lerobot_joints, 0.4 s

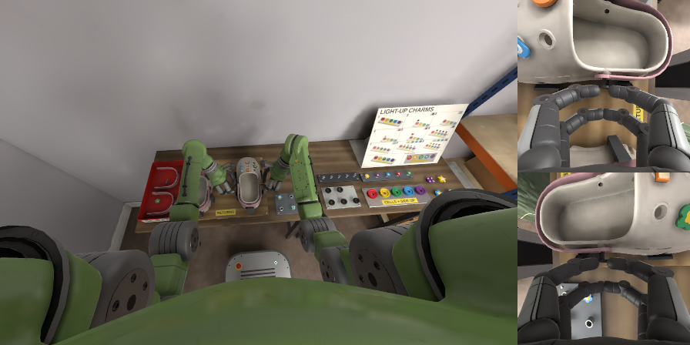R joints -3 1 22 85 143 153 133, 440 -73 54, -18 41 -89, 98 -2 -21, 9, tips 19 -13 131, 18 12 131, -18 6 130, -18 -6 130. L joints -1 -20 76 35 69 -127 51, 442 90 53, -19 -40 -89, -98 0 21, 10, tips 18 13 131, 18 -13 131, -18 -6 130, -18 6 130. Torso joints 756. Base. Head -5 60. Camera 100 -6 775, 50 -4 -87, -9 -100 0
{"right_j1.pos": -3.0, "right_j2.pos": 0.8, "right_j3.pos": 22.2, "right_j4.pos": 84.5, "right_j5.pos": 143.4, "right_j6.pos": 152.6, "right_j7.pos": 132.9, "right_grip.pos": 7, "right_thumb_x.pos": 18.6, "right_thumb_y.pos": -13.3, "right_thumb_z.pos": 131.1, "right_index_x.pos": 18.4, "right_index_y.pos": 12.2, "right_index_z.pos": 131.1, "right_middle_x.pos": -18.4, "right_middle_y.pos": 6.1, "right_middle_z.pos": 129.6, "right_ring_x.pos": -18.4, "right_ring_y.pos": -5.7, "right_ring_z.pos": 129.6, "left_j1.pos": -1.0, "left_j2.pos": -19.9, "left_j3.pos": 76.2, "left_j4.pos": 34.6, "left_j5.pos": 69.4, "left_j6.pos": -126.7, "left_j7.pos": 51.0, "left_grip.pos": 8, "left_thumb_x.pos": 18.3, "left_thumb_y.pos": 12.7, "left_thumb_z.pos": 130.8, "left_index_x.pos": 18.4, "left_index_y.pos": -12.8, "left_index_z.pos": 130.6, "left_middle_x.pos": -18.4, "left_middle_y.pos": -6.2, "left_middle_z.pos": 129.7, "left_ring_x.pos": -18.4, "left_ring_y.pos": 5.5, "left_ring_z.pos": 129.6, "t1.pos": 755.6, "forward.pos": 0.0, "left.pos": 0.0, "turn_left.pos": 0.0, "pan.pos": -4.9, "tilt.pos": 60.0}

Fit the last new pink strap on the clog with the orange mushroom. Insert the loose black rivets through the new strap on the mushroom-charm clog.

{"right_j1.pos": -4.1, "right_j2.pos": 1.1, "right_j3.pos": 21.5, "right_j4.pos": 85.0, "right_j5.pos": 144.5, "right_j6.pos": 151.6, "right_j7.pos": 134.9, "right_grip.pos": 0, "right_thumb_x.pos": 18.5, "right_thumb_y.pos": -7.4, "right_thumb_z.pos": 127.8, "right_index_x.pos": 18.4, "right_index_y.pos": 3.2, "right_index_z.pos": 126.1, "right_middle_x.pos": -18.4, "right_middle_y.pos": 1.0, "right_middle_z.pos": 126.8, "right_ring_x.pos": -18.4, "right_ring_y.pos": -0.2, "right_ring_z.pos": 126.8, "left_j1.pos": -2.0, "left_j2.pos": -20.0, "left_j3.pos": 76.3, "left_j4.pos": 34.6, "left_j5.pos": 69.2, "left_j6.pos": -126.1, "left_j7.pos": 51.6, "left_grip.pos": 0, "left_thumb_x.pos": 18.3, "left_thumb_y.pos": 6.8, "left_thumb_z.pos": 127.5, "left_index_x.pos": 18.4, "left_index_y.pos": -5.3, "left_index_z.pos": 126.4, "left_middle_x.pos": -18.4, "left_middle_y.pos": -0.3, "left_middle_z.pos": 126.4, "left_ring_x.pos": -18.4, "left_ring_y.pos": -0.3, "left_ring_z.pos": 126.3, "t1.pos": 755.6, "forward.pos": -0.1, "left.pos": -0.1, "turn_left.pos": 0.0, "pan.pos": -4.8, "tilt.pos": 59.9}
